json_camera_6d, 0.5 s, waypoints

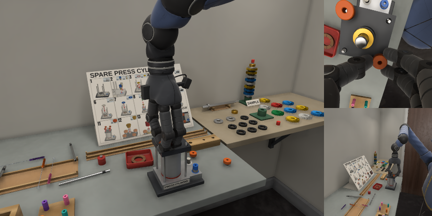R 2 84 539, 2 93 36, 50 30 -81, 12, tips 0 -18 176, 15 17 178, -15 16 178. Base. Camera 1234, -2 -93 -36
{"arm": {"position": [0.002, 0.084, 0.539], "rotation": [0.867, -0.198, 0.456, 0.497, 0.303, -0.813], "gripper": 0.012, "thumb": [0.000, -0.018, 0.176], "index": [0.015, 0.017, 0.178], "middle": [-0.015, 0.016, 0.178]}, "base": [0.000, 0.000, 0.000]}

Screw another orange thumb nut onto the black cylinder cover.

{"arm": {"position": [0.003, 0.081, 0.537], "rotation": [0.967, -0.113, 0.230, 0.255, 0.345, -0.903], "gripper": 0.000, "thumb": [0.000, -0.004, 0.170], "index": [0.015, 0.005, 0.174], "middle": [-0.015, 0.005, 0.174]}, "base": [0.000, 0.000, 0.000]}
